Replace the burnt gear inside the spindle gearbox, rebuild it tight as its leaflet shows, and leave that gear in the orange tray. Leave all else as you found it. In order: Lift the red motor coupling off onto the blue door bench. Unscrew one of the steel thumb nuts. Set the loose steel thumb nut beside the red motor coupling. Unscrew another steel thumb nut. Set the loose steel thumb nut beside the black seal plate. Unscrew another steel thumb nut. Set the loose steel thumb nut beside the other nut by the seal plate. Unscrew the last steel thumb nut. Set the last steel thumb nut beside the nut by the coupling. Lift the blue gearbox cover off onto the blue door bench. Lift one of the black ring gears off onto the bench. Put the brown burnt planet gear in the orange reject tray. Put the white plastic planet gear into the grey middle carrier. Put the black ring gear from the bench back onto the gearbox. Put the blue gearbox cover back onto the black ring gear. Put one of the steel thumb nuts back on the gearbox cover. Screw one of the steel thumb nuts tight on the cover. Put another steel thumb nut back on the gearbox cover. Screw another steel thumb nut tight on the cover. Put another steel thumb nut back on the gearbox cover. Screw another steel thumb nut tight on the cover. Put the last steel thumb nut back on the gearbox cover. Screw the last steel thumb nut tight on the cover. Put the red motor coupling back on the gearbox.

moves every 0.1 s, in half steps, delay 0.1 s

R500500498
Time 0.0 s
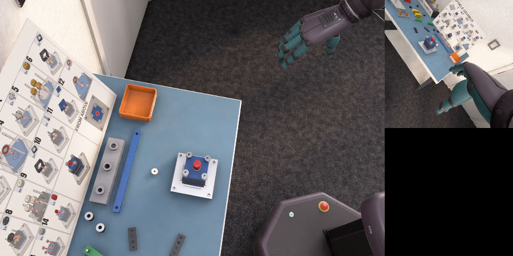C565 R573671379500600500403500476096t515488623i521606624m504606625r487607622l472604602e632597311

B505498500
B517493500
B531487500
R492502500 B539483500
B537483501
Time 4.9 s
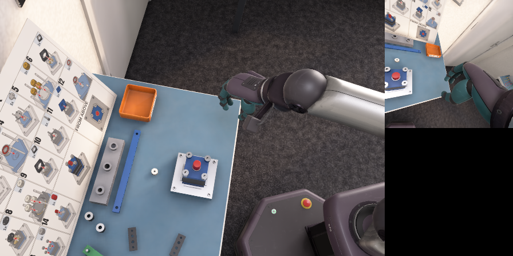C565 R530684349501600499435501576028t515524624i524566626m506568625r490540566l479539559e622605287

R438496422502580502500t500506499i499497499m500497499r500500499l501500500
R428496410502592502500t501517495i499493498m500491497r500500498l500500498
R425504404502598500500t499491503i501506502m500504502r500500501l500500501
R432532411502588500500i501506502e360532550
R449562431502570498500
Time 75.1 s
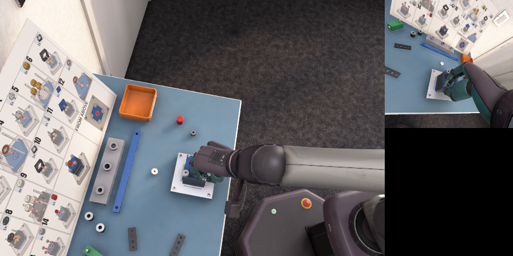C565 R515707316501600499410501544007t515536624i524557626m506558625r490542556l478541552e610605285

R503498505500440502500
R502498502500434502500e496502542
R502498502500428502500
R502498502500420502500
R500498502497414504500t499507498i498495498r500501500l500501499
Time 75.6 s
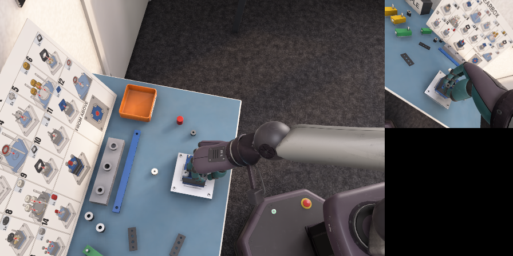C565 R515707316501600500400501502007t515536624i524557626m506558625r490542556l478541551e610606293

R500498502498396502500
R500498502498374502500
R499498504498356502500
R499498504498348502500e413550599
R499498504498344502500
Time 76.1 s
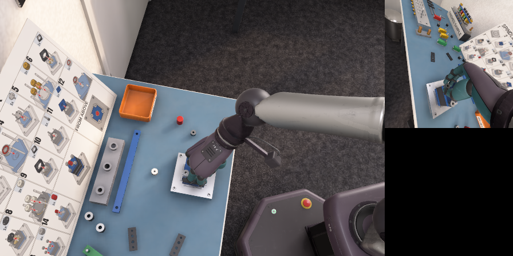C565 R515707316500600500427500432007t515535624i523557625m506558625r490543556l478542550e600609306

R501498504498344500500
R500500502500344500500
R500500502500344498500
R500500500500344498500
R500498500500348498500
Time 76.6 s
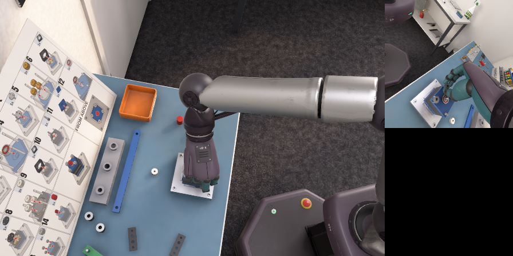C565 R514707317499600500527500404007t515535624i523557625m506558625r490543556l478542550e582621321

R500498500500382498500
R500498500502428498500t499507498i500496499m501498499
R502498500502466498500t499503499i500498499m500499499
R502496500t500499500i500501500m500501500
R502486500502512498500t500497500i499503500m499502500
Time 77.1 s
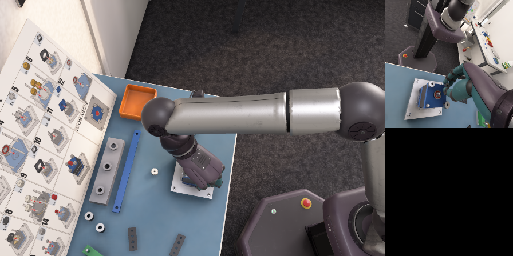C565 R514707317499600498585500447008t515535624i524557625m506559625r490543556l478542550e572628320

R502474498502540498500t500496500i499504500m500503500
R502474500500580498500
R502484500500616500500i500502500r500500501l500500501
R502492500500640500500r500497503l500498503
R502496500500652500500i501501500r500498506l501497504
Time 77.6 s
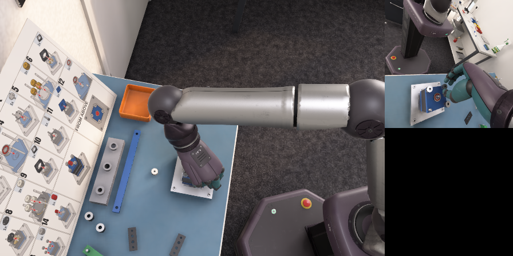C565 R514703316500600500562500422016t514531624i523561625m506562625r490543556l478542551e576625321

R502498500498656500500r500499504l500499504
R502498500498658500500r500500503l501500503
R504498501498660500500r500500502l500500502
R504498501500658500500
R504498503500656500500r500500502l500500502
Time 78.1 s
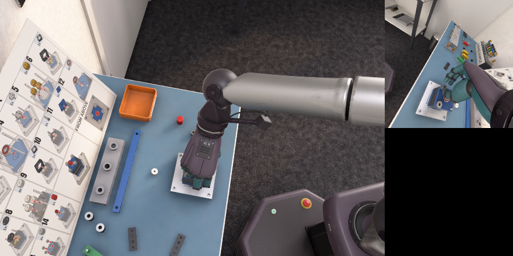C565 R514703316501600500460500408016t515531624i524562625m506562625r490541562l478540556e594613313

R504500503500650500500r500500502
R504500503502632502500
R504498501502606502500r500500502l501500502
R504498501502584502500
R502498500502572502500e525494458
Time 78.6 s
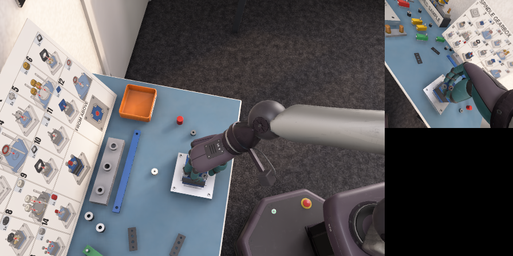C565 R514703316501600499401501483016t515531624i524562625m506562625r490541564l478540558e610606296

R502498500502566502500r500499501
R500498498502564500500
R500498500500562500500e503498472
R498498500500562500500l500499500
R498496500500564502500
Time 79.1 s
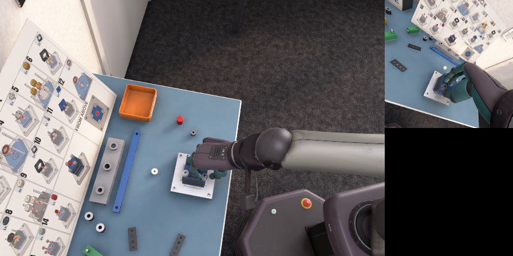C565 R515703316501600499405501531016t515531624i524562625m506562625r490540566l479540559e613605289

R500498502502566500500e485502471
R500498502502578500500
R500498502502592500500
R500498502502606500500
R499496504502624500500
